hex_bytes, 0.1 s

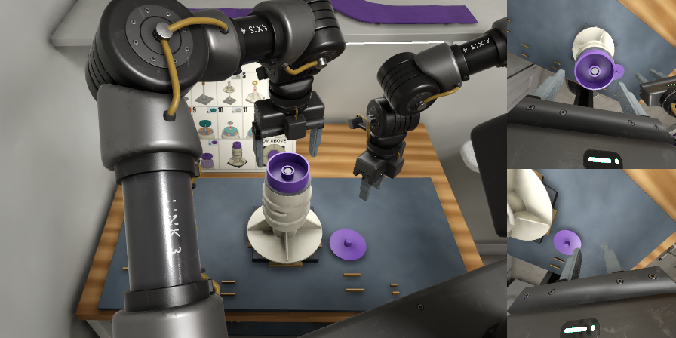R 245 678 574, 0 100 0, 72 0 70, 38. L 50 525 532, 0 100 0, 97 0 25, 94. Base. Camera 814, -2 73 69, 100 2 0

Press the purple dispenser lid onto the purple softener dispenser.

7D572E85E800800800A8575C71E7F3800800800263800800800
